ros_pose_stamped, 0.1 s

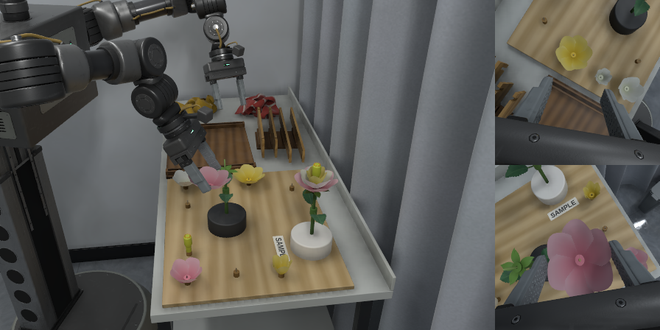R 599 -220 229, 50 1 -86, 2 -100 -1, 77. L 556 158 236, 27 -36 -89, -80 -60 1, 62. Camera 861 -1045 766, -18 84 -51, 98 21 -1
right_pose: {position: {x: 0.5986, y: -0.2201, z: 0.2289}, orientation: {x: -0.966, y: -0.007, z: -0.260, w: 0.005}}
right_gripper: {position: 0.0773}
left_pose: {position: {x: 0.5556, y: 0.1576, z: 0.2365}, orientation: {x: 0.871, y: -0.433, z: 0.207, w: 0.106}}
left_gripper: {position: 0.0619}

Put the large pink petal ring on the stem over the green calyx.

right_pose: {position: {x: 0.5788, y: -0.2020, z: 0.2488}, orientation: {x: -0.966, y: -0.008, z: -0.257, w: 0.004}}
right_gripper: {position: 0.0770}
left_pose: {position: {x: 0.5555, y: 0.1577, z: 0.2363}, orientation: {x: 0.871, y: -0.433, z: 0.207, w: 0.106}}
